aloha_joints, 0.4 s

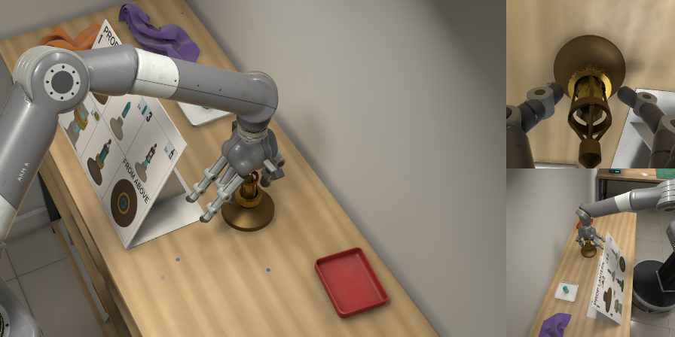R joints -26 52 -42 81 17 73 145, 699 2 82, -1 1 -100, -99 15 1, 66, tips 0 -46 176, 30 124 158, 0 44 178, -30 122 159. Torso joints 766. Camera -29 -766 1414, 44 46 -77, 75 -66 4
[-0.459, 0.901, -0.740, 1.419, 0.296, 1.273, 2.538, 0.44, 0.000, -0.046, 0.176, 0.030, 0.124, 0.158, 0.000, 0.044, 0.178, -0.030, 0.122, 0.159, 0.766]

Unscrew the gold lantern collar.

[-0.479, 0.933, -0.771, 1.428, 0.347, 1.255, 2.668, 0.44, 0.000, -0.046, 0.176, 0.030, 0.125, 0.157, 0.000, 0.045, 0.178, -0.030, 0.125, 0.157, 0.766]
